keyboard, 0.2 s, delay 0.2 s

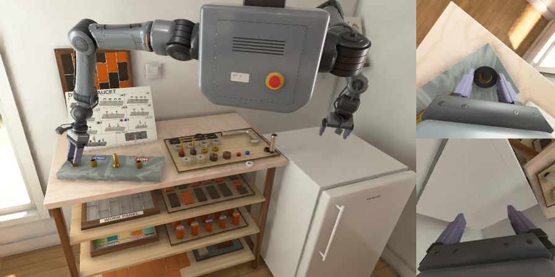R 594 578 1145, 11 88 46, -97 0 23, 94. L -562 696 1050, -24 94 -25, -73 0 68, 51. Base. Camera 766, 2 48 88, 100 -4 0

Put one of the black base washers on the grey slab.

L> f3 x10
